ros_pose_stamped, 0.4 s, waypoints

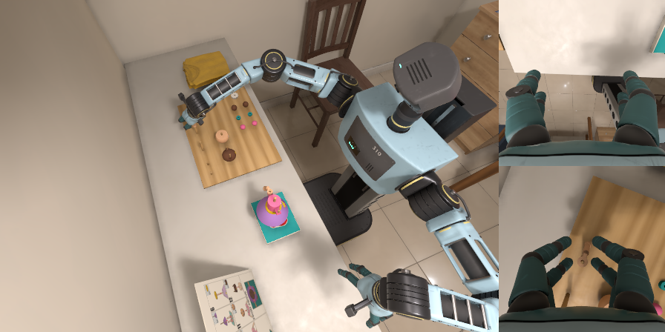R 625 -478 94, 17 -47 -87, -94 -35 0, 28, tips 19 -22 131, 19 22 131, -19 22 131, -19 -22 131. L 377 361 211, 0 0 -100, 0 -100 0, 112, tips 19 66 131, 19 -66 131, -19 -66 131, -19 66 131. Base. Camera 635 244 945, -16 -43 -89, -92 39 -2
right_pose: {position: {x: 0.6254, y: -0.4780, z: 0.0943}, orientation: {x: 0.792, y: -0.553, z: 0.213, w: 0.148}}
right_gripper: {position: 0.0278}
right_thumb: {thumb_x: 0.0186, thumb_y: -0.0219, thumb_z: 0.1312}
right_index: {index_x: 0.0186, index_y: 0.0222, index_z: 0.1313}
right_middle: {middle_x: -0.0186, middle_y: 0.0221, middle_z: 0.1310}
right_ring: {ring_x: -0.0186, ring_y: -0.0222, ring_z: 0.1310}
left_pose: {position: {x: 0.3770, y: 0.3613, z: 0.2109}, orientation: {x: -1.000, y: 0.000, z: 0.001, w: 0.000}}
left_gripper: {position: 0.1117}
left_thumb: {thumb_x: 0.0186, thumb_y: 0.0661, thumb_z: 0.1310}
left_index: {index_x: 0.0186, index_y: -0.0661, index_z: 0.1310}
left_middle: {middle_x: -0.0186, middle_y: -0.0661, middle_z: 0.1310}
left_ring: {ring_x: -0.0186, ring_y: 0.0661, ring_z: 0.1310}
base: {forward: 0.0000, left: 0.0000, turn_left: 0.000}

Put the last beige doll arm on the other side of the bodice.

right_pose: {position: {x: 0.6253, y: -0.4776, z: 0.0871}, orientation: {x: 0.792, y: -0.553, z: 0.214, w: 0.147}}
right_gripper: {position: 0.0263}
right_thumb: {thumb_x: 0.0186, thumb_y: -0.0194, thumb_z: 0.1312}
right_index: {index_x: 0.0186, index_y: 0.0192, index_z: 0.1313}
right_middle: {middle_x: -0.0186, middle_y: 0.0196, middle_z: 0.1311}
right_ring: {ring_x: -0.0186, ring_y: -0.0197, ring_z: 0.1311}
left_pose: {position: {x: 0.3771, y: 0.3611, z: 0.2109}, orientation: {x: -1.000, y: 0.000, z: 0.001, w: 0.000}}
base: {forward: -0.0001, left: -0.0001, turn_left: 0.000}
